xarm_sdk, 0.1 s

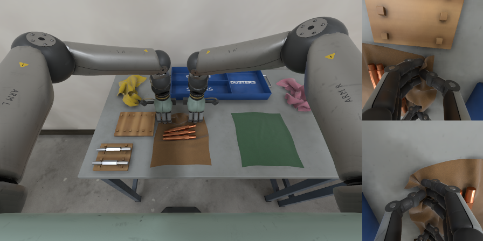R 577 -66 16, -4 -1 -100, -100 -1 4, 0, tips 0 -2 138, 23 6 144, 0 13 145, -23 5 143. L 574 76 16, -4 0 -100, 100 1 -4, 0, tips 0 2 138, 23 -8 144, 0 -12 145, -23 -7 144. Base. Head 0 54. Camera 128 0 624, 58 0 -81, 0 -100 0
right.set_servo_cartesian([576.9, -65.9, 16.0, 177.7, -0.3, -89.5])
right.set_gripper_position(0)
right.move_thumb(0.0, -2.4, 138.2)
right.move_index(23.0, 6.0, 143.7)
right.move_middle(0.0, 12.5, 145.1)
right.move_ring(-23.0, 5.2, 143.4)
left.set_servo_cartesian([574.0, 75.9, 16.2, -177.9, 0.2, 90.5])
left.set_gripper_position(0)
left.move_thumb(0.0, 2.3, 138.4)
left.move_index(23.0, -7.7, 144.0)
left.move_middle(0.0, -12.3, 145.4)
left.move_ring(-23.0, -7.5, 143.9)
base.move(0.0, 0.0, 0.0)
head.move(0.0, 54.4)

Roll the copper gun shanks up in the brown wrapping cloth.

right.set_servo_cartesian([575.1, -66.7, 13.1, 177.7, -0.3, -89.5])
right.move_thumb(0.0, 8.6, 132.2)
right.move_index(23.0, -1.0, 140.7)
right.move_middle(0.0, -0.5, 140.1)
right.move_ring(-23.0, -1.8, 140.4)
left.set_servo_cartesian([571.2, 75.9, 13.4, -177.9, 0.2, 90.5])
left.move_thumb(0.0, -7.7, 134.4)
left.move_index(23.0, -0.8, 142.0)
left.move_middle(0.0, -0.3, 141.4)
left.move_ring(-23.0, -0.4, 141.9)
base.move(0.0, -0.1, 0.0)
head.move(-0.2, 54.4)
